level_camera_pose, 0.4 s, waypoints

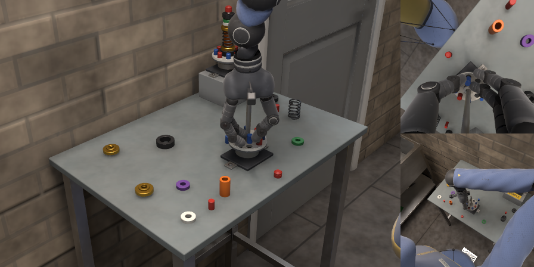R 111 597 1031, 8 99 7, -100 7 6, 10, tips 0 -13 175, 15 22 178, -15 15 176. Camera 686, 0 50 87, 100 1 0
R528649508508599507400507506010t500500500i500500500m500500500

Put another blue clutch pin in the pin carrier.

R528651508507599507400507506000t500503499m500495498
